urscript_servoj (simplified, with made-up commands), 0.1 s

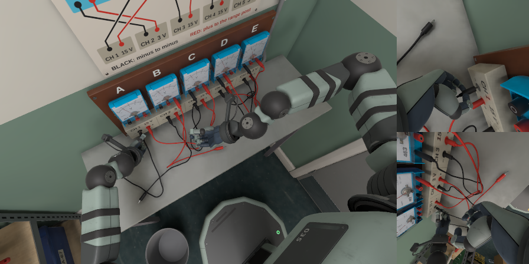R joints 77 51 89 127 34 30 94, 482 -36 175, 64 77 -4, 1 -7 -100, 11, tips 14 23 91, 14 56 91, 5 36 62, -8 34 55. L joints 60 27 116 69 55 18 39, 623 66 57, 42 -84 -35, -9 -43 90, 1, tips 14 -28 90, 16 -46 92, 6 -38 53, -8 -36 46. Torso joints 760. Base. Camera 290 88 762, 29 -24 -93, -66 -75 -1
right: servoj([1.3483, 0.8831, 1.5484, 2.2169, 0.5940, 0.5262, 1.6380])
right: rq_move(219)
right: set_thumb([0.014, 0.023, 0.091])
right: set_index([0.014, 0.056, 0.091])
right: set_middle([0.005, 0.036, 0.062])
right: set_ring([-0.008, 0.034, 0.055])
left: servoj([1.0550, 0.4742, 2.0192, 1.2124, 0.9529, 0.3071, 0.6756])
left: rq_move(251)
left: set_thumb([0.014, -0.028, 0.090])
left: set_index([0.016, -0.046, 0.092])
left: set_middle([0.006, -0.038, 0.053])
left: set_ring([-0.008, -0.036, 0.046])
set_torso([0.760])
set_base([0.000, 0.000, 0.0000])

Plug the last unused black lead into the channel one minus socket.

right: servoj([1.3479, 0.8816, 1.5483, 2.2128, 0.5936, 0.5237, 1.6368])
right: set_index([0.014, 0.057, 0.091])
right: set_ring([-0.009, 0.034, 0.056])
left: servoj([1.0751, 0.4461, 2.0135, 1.1493, 0.9458, 0.2806, 0.6534])
left: rq_move(255)
left: set_thumb([0.018, -0.044, 0.081])
left: set_index([0.020, -0.030, 0.080])
left: set_ring([-0.008, -0.036, 0.047])
